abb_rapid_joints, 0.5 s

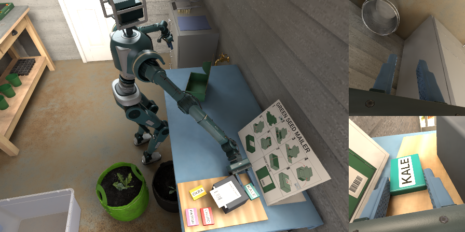R joints 65 76 -127 32 40 -34 -59, 238 -947 28, -7 -94 -35, -100 7 0, 49. L joints 32 58 -30 124 56 -98 51, 429 295 62, 31 3 -95, -13 99 -1, 30. Torso joints 387. Base. Camera -243 -1124 975, 29 58 -76, 89 -45 0
T_ROB_R: MoveAbsJ [64.8,75.7,-126.7,32.5,40.3,-34.0,-59.0], vmax, fine, tool0;
T_ROB_R: g_MoveTo 49.0;
T_ROB_L: MoveAbsJ [32.4,57.6,-30.1,123.6,55.8,-98.3,51.0], vmax, fine, tool0;
T_ROB_L: g_MoveTo 30.2;
Set_torso [387.4];
Set_base [0.0,0.0,0.0];

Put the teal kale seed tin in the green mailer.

T_ROB_R: MoveAbsJ [77.5,85.9,-124.0,52.6,26.5,-46.7,-59.4], vmax, fine, tool0;
T_ROB_R: g_MoveTo 39.1;
